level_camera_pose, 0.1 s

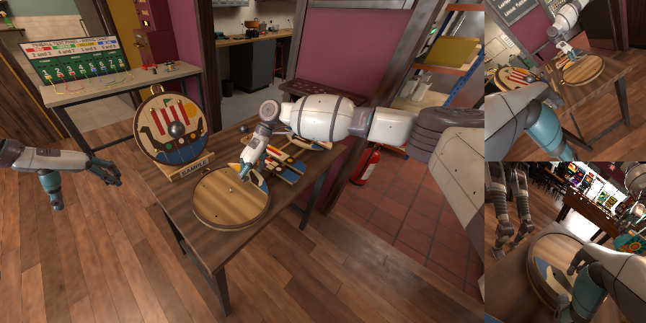R 41 526 526, 0 100 0, -72 0 -69, 29, tips 24 25 135, 24 93 137, 9 55 85. L -439 412 345, 0 100 0, -77 0 -64, 119, tips 21 14 152, 30 -130 154, 6 -130 154. Base. Head -23 41. Camera 1383, 0 65 76, 100 0 0
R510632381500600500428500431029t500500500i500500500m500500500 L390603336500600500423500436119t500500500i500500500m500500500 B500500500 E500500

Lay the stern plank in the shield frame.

R510632381500600499428500431014t500509498i501491498m500500499
